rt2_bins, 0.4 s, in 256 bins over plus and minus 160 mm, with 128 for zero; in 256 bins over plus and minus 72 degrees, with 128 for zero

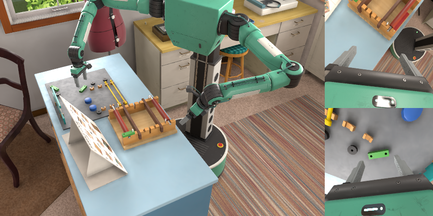R 486 -554 74, 0 0 -100, 98 21 0, 76. L 562 244 237, -2 -53 -85, -100 4 1, 110. Base. Camera 1602 760 1267, -64 -41 -65, -54 84 0

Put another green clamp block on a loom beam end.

0 127 129 107 128 128 128 79 128 128 128 128 128 128 0 128 128 128
